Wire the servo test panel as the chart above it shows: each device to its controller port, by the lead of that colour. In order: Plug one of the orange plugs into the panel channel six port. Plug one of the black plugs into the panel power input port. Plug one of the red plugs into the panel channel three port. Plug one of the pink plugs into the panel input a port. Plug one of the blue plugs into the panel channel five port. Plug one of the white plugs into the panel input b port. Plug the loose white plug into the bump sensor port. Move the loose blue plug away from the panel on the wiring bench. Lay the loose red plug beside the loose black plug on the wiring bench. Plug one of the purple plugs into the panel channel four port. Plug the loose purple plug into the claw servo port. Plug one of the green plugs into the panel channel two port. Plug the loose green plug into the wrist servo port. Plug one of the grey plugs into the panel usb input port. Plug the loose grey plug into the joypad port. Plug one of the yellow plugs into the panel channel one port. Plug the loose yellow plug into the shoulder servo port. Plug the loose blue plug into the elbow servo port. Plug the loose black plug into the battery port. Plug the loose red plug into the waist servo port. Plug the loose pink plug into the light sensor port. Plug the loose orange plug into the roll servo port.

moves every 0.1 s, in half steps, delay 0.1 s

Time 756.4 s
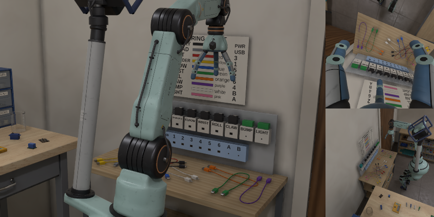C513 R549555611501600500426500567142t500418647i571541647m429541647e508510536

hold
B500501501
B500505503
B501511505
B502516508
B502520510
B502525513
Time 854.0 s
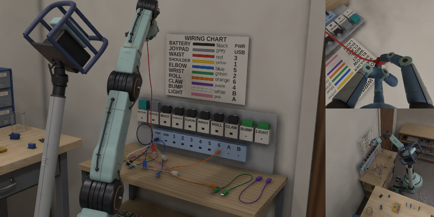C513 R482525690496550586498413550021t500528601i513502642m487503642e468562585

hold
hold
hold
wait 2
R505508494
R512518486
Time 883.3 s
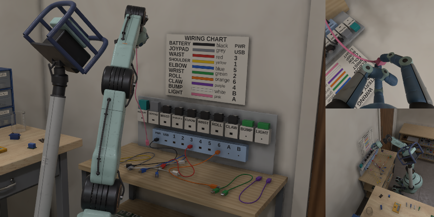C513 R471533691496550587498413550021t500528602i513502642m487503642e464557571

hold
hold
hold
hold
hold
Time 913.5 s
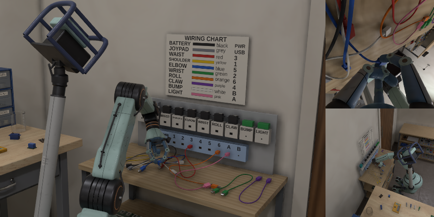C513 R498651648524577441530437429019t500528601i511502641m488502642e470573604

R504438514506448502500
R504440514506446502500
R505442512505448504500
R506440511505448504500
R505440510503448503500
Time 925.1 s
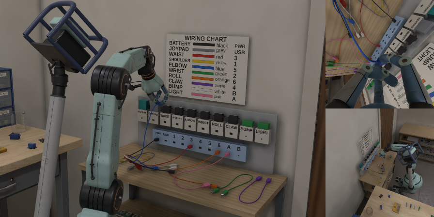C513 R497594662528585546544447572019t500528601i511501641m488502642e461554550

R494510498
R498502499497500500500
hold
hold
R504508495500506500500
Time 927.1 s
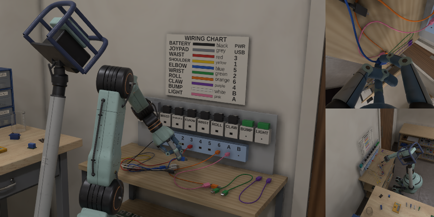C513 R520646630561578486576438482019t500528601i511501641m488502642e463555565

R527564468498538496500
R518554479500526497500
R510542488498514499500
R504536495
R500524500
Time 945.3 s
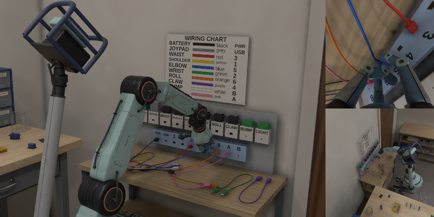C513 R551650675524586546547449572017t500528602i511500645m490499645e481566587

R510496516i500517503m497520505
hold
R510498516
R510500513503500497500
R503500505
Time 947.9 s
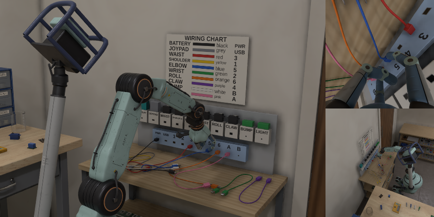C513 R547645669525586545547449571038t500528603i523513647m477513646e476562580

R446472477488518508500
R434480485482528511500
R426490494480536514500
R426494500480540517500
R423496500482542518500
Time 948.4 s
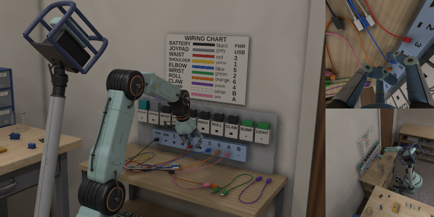C513 R529640664525594525571465561038t500528603i523513647m477513646e470559577

R426498500486540517500
R432498502493536505500
R441502504499534492500
R447504507507532477500
R455508509512526468500
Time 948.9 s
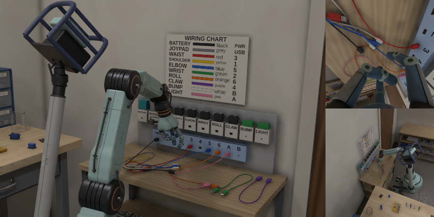C513 R511641664534593513587464535038t500528603i523513647m477513646e467559576

R464514508511520472500
R472522508508516478500
R485524505503508487500
R494520500
R498512499
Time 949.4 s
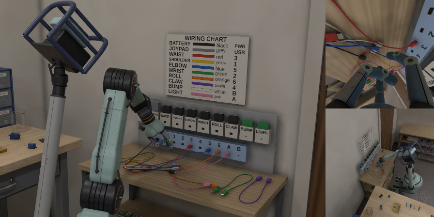C513 R506645666551585513582448522038t500528603i523513647m477513646e466559578

R500504500
hold
R500500500500502500500
hold
R500500500500500500500
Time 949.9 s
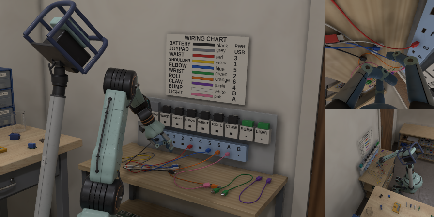C513 R506646666551585513582448522038t500528603i523513647m477513646e466559578

hold
R492500493499496502500
R481502489499492504500
R467502480499486507500
R455502472498482509500
R448502466496480510500
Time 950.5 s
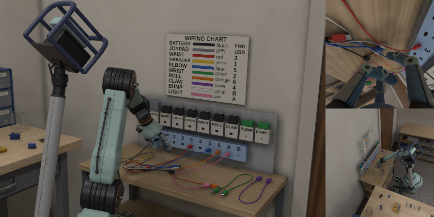C513 R500646662546587516582451529038t500528603i523513647m477513646e465557572

R446502464496478510500
R448502466495478512500
R452502469494480510500
R463502479496484507500
R478502486498490506500
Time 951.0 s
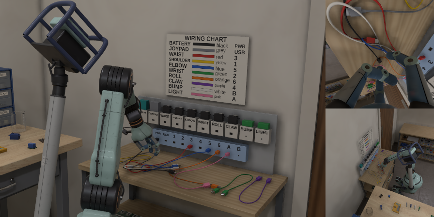C513 R487647654536591521579459545038t500528603i523513647m477513646e464555562

R490502494497496503500
R497500497499498502500
hold
R500500500
hold
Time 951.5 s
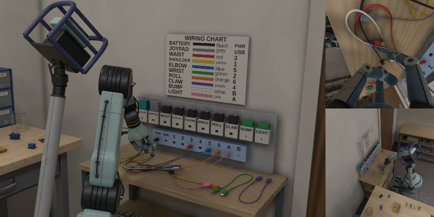C513 R484647652533592521577461550038t500528603i523513647m477513646e464555559

hold
hold
R500510503499508502500
R500520506497516503500
R499530510497522503500
R499534510499524504500
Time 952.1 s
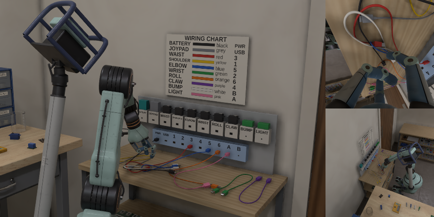C513 R484650653533593517582463544038t500528603i523513647m477513646e464555565

R499532507499522504500
R500530506497516503500
R500526503499508502500
R500524500
R498518499
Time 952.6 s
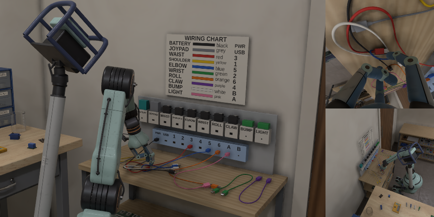C513 R484658654532594511588466532038t500528603i523513647m477513646e464557572

R500512500
R500508500
hold
hold
hold
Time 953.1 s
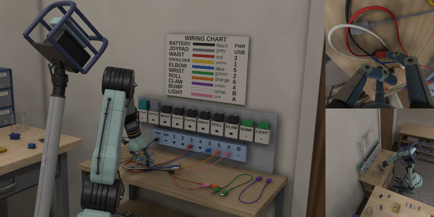C513 R484661654532594511588466532038t500528603i523513647m477513646e464557573

hold
hold
Ri491495500m508495500
Ri491495501m508496502
Ri491495500m509495501
Ri489494498m510494499
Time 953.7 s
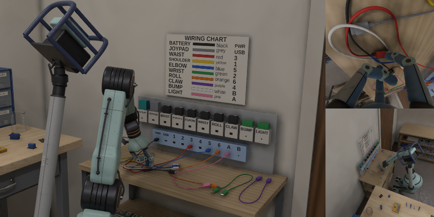C513 R484661654532594511588466532029t500528603i517509648m482510648e464557573

Ri488494497m513493497
Ri490495497m510494497
Rm507496497
hold
hold
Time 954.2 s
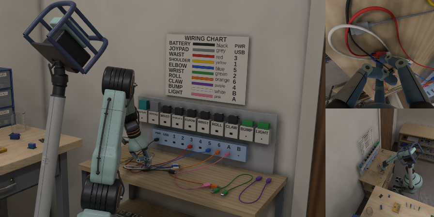C513 R484661654532594511588466532013t500528603i507503645m492503646e464557573

Rt500500498m504499498
hold
hold
R496492499
R491484498
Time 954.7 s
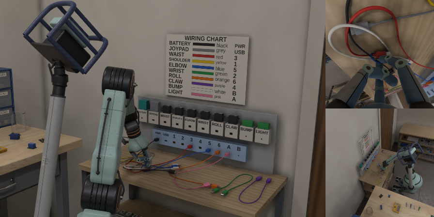C513 R484661654532594511588466532013t500528601i507503645m492503646e464557573

R488476495t500500501
R485470495
R484466494
R484468494t500500501
R484468494
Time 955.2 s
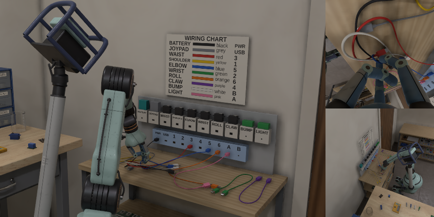C513 R480653653533594512588465532013t500528602i507503645m492503646e464556568

R481468497t500500499
R479468497t500500498
R478470495
R478470495
R476470498
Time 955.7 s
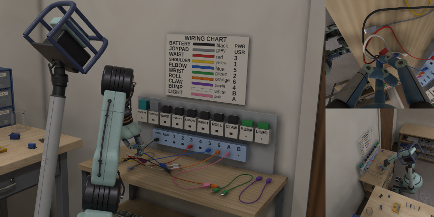C513 R475645651532594512588465532013t500528600i507503645m493503646e465555563

R477470499t500500501
R479470497t500500502
R477470496
R477470496
R481476497
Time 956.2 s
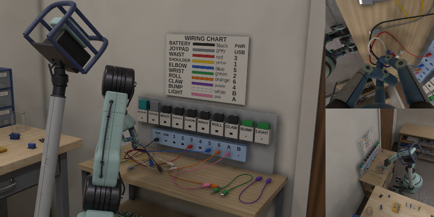C513 R469636651533594512588465532013t500528602i506504646m493504646e466555561

R486484498t500500498
R490492499
hold
hold
hold
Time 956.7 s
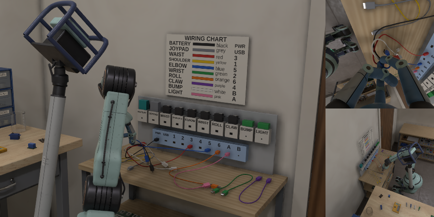C513 R467633650533594511588465532015t500528600i506506646m493507647e466555561

Rt500500501
Rt500500502
hold
hold
hold
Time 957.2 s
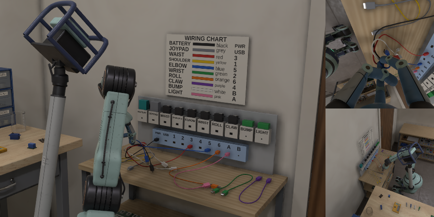C513 R467633650533594511588466532015t500528602i506505646m493507647e466555561

Rt500500499
Rt500500498
hold
hold
hold
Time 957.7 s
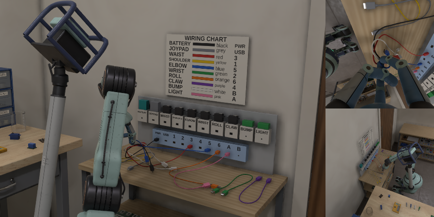C513 R467633650532594511588466532015t500528600i506505646m493507647e466555561

Rt500500501
Rt500500502
hold
hold
hold
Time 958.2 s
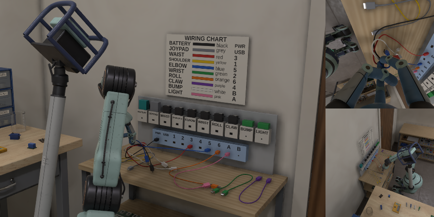C513 R467633650532594511588466532015t500528602i506505646m493507647e466555561

Rt500500499
Rt500500498
hold
hold
hold
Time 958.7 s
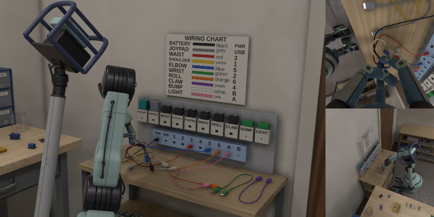C513 R467633650532594511588466532015t500528600i506505646m493507647e466555561

Rt500500501
Rt500500502
hold
hold
hold
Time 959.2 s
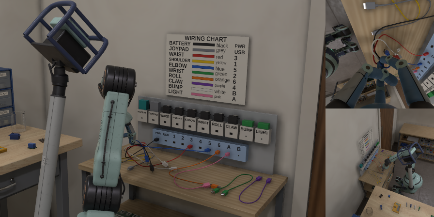C513 R467633650532594511588466532015t500528602i506505646m493507647e466555561

Rt500500499
Rt500500498
hold
R500500500500502500500
R507498501499510502500
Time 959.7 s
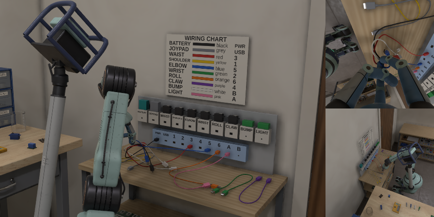C513 R467633650533594511589466531015t500528600i506505646m493506647e466555561

R516496503499518502500t500500501
R523494507500526503500t500500502
R526494507500532503500
R520494504499534502500
R513496503500536500500
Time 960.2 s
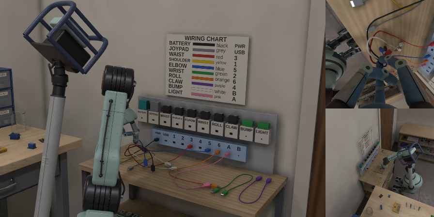C513 R472632651532595502594468508012t500528602i506502645m494504645e465556566

R509496502500536500500t500500499i498500499
R507498501500536500500t500500498
R504498501500536500500
R504496501500534500500
R506496502500534500500
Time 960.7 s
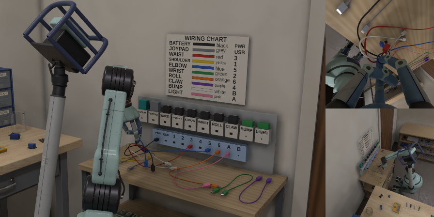C513 R474631651531595492592468476012t500528600i506502645m493503645e464557572

R507496501500536500500t500500501
R507498501500536500500t500500502
R507496501500536500500
R506496500500534500500
R507496501500534500500
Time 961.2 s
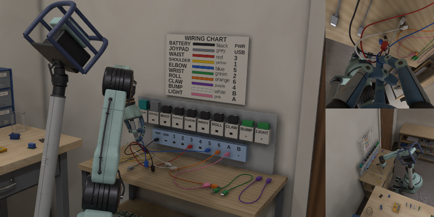C513 R476630651526595483579469446012t500528602i506502645m494503645e464558577

R507498501500534500500t500500499
R507498501500536500500t500500498
R507496501500534500500
R508496499500534500500
R508496499502536501500
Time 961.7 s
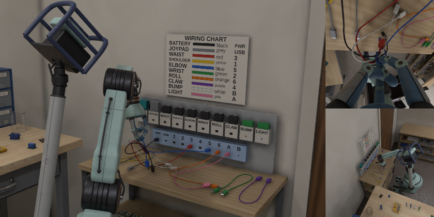C513 R477629651518595476557469424012t500528600i506502645m494503645e464560581

R508496499502536501500t500500501
R508496499500534500500t500500502
R508498499500532500500
R507498498500526500500
R504498498500518500500
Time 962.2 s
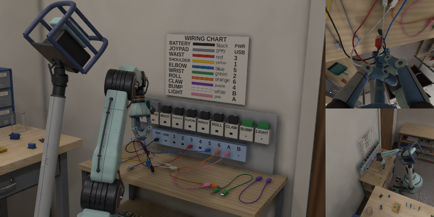C513 R479628651510595472531470410012t500528602i506502645m494503645e465561583

Rt500500499
R500500500500502500500t500500498
hold
hold
hold
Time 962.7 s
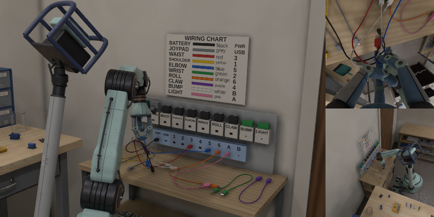C513 R479628651508596472528470409012t500528600i506502645m494503645e466561583

R501500498t500500501
R507500495t500500502
R513502490500496500500
R519504484500494500500
R524506478500492500500
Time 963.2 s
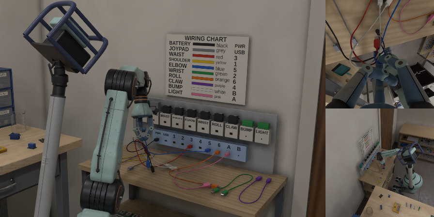C513 R482629649509596472530470409012t500528602i506502645m494503645e466560581

R528508477500492500500t500500499
R527508478500492500500t500500498
R521512481501492498500
R515518486501490498500
R505526494500490500500
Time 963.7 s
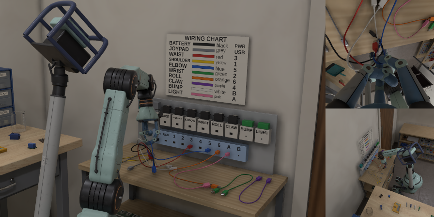C513 R488632644511596473537471412012t500528600i506502645m494503645e466558577

R497534500498492499500t500500501
R492536503498490499500t500500502
R489536506500490500500
R488534508502490501500
R487530512500488500500
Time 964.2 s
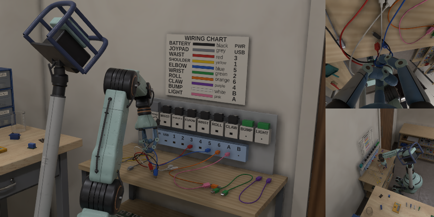C513 R486642645514595474545470416012t500528602i506502645m494503645e466559579

R484528515500486500500t500500499
R479528519500484500500t500500498
R479526519502484501500
R480526517502486501500
R480526517500486500500
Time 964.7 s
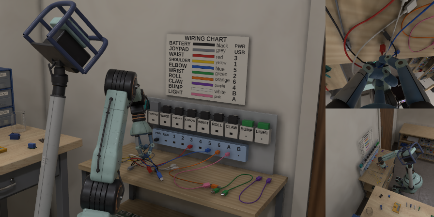C513 R481649649517595476557470423012t500528600i506502645m493503645e465561583

R479526519500484500500t500500501
R480526520502484501500t500500502
R482526518502486501500
R485520514501488498500
R489514509500492500500
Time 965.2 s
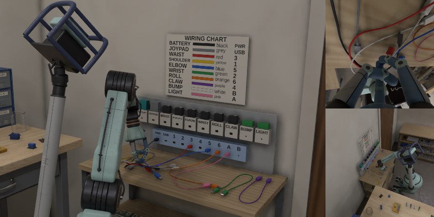C513 R476656654521595479567470432012t500528602i506502645m493503645e464563588

R493506505t500500499
Rt500500498
hold
R500500500
hold
Rt500500501
Rt500500502
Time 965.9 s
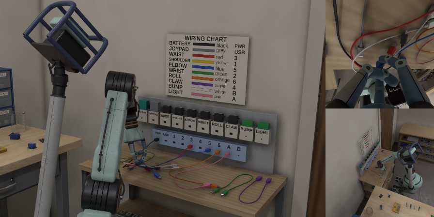C513 R475657655521596479568470433012t500528602i506502645m493503645e464563589

hold
Ri509507501m490506501
Ri508506500m492505500
Rt500500499i508506500m492505500
Rt500500498i511506501m490506501
Ri510506501m490506501
hold
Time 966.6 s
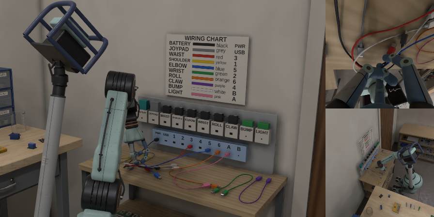C513 R475657655521596479568470433029t500528601i517510646m483510646e464563589

hold
Rt500500501
Rt500500502
hold
hold
